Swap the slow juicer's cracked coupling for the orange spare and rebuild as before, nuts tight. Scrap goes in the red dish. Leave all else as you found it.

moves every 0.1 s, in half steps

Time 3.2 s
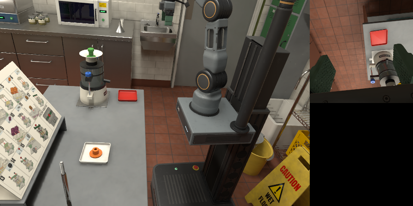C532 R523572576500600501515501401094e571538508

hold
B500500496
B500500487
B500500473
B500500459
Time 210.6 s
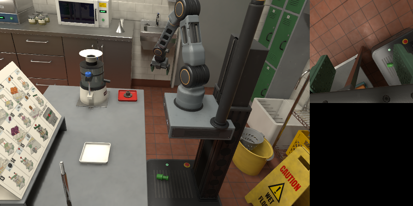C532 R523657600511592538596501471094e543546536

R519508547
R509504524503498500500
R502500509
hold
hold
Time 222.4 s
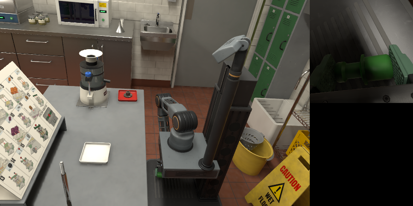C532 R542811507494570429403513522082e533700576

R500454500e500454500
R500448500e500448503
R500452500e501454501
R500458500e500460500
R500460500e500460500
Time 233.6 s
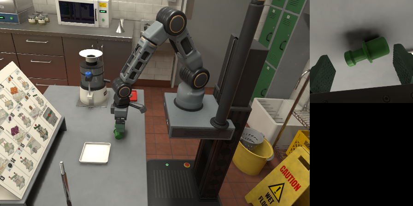C532 R475666461501600498498498400094e521549484

R491502519460562486500
R491504519457566480500
R491506519457566474461
R491506519457564469500
R491504517458562463500
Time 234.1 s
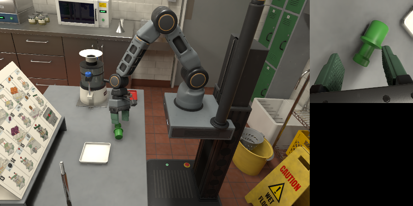C532 R473667467510590457440471426057e515551495

R489504518459558459500
R491504519459556453500
R491502519462552450500
R491502519465544450500
R492502518468536453500
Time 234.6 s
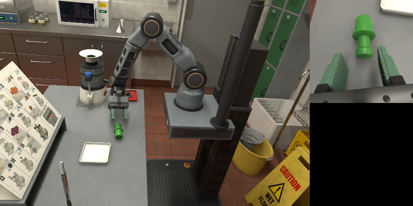C532 R471668472515563424405488471050e503560506

R492504518477524464500
R494504517487514477500
R497502508493506490500
hold
R500500500
hold
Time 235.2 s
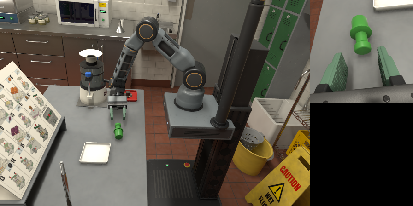C532 R470669475516553417402500481050e498566511

R501502499
R502508490500498500500
R501514480501496499500
R501518475
R502518473501498501500
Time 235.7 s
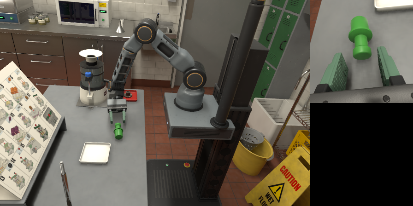C532 R470672470518553417402501479050e497568509

R505516473
R505516473
R505516476
R505514482
R503506489
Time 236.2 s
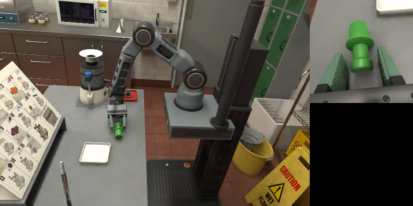C532 R471676464518554418402500479050e495571505

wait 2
R499500501500500500460
R500500500500500500460
R500500500500500500460
hold
R500500500500500500460
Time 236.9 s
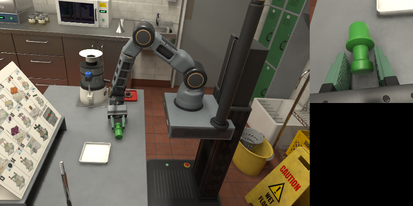C532 R471676464518554418402500479036e495571504

R500500500500500500464
hold
hold
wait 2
R500484500
R500468500
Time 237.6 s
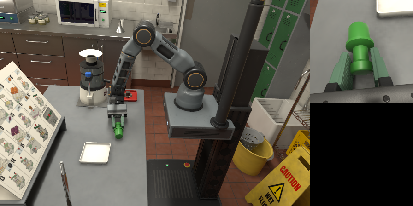C532 R471675464518554418402500479030e495570504

R500446503
R497430506503498503500
R491418514508496512500
R486412521515494519500
R481414526520492525500
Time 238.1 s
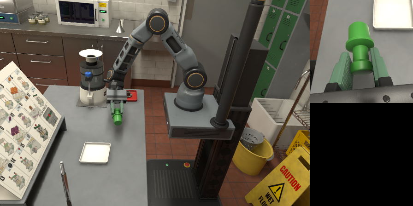C532 R469654468514562423403492475030e508555505

R480420529523490525500
R477426532524490526500
R476426536524490526500
R473426539524488526500
R473428539525488524500
